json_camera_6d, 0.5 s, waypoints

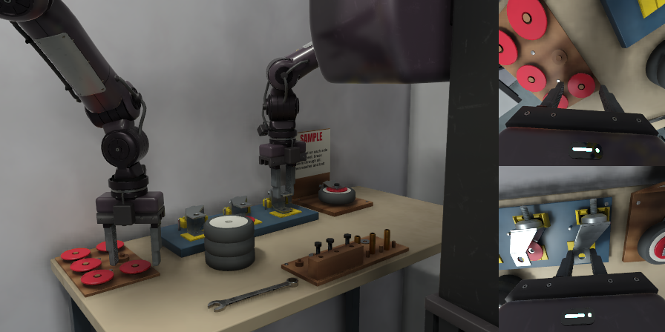R 83 63 1133, 3 98 20, 81 -14 57, 31. L -210 169 852, 3 98 20, 100 -1 -8, 69. Base. Camera 1202, -3 -98 -20
{"right": {"position": [0.083, 0.063, 1.133], "rotation": [-0.581, -0.146, 0.801, 0.813, -0.138, 0.565], "gripper": 0.031}, "left": {"position": [-0.210, 0.169, 0.852], "rotation": [0.080, -0.201, 0.976, 0.996, -0.013, -0.084], "gripper": 0.069}, "base": [0.000, 0.000, 0.000]}

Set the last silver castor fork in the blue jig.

{"right": {"position": [0.084, 0.069, 1.135], "rotation": [-0.574, -0.146, 0.806, 0.818, -0.138, 0.558], "gripper": 0.043}, "left": {"position": [-0.210, 0.175, 0.854], "rotation": [0.080, -0.200, 0.976, 0.996, -0.015, -0.085], "gripper": 0.051}, "base": [0.000, 0.000, 0.000]}
